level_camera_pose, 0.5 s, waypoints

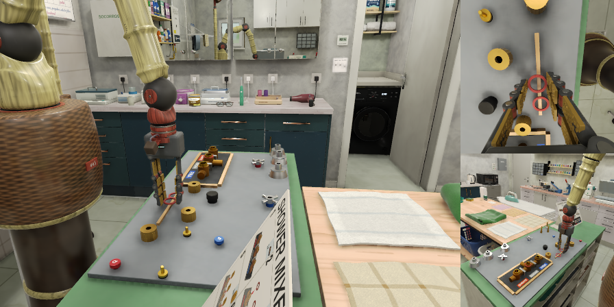R -173 378 736, 0 100 0, -99 0 14, 36. Base. Camera 1307, -1 33 94, 100 2 0
R457595434500600500401500514036 B500500500

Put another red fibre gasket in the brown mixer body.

R471581471501600507401500514034
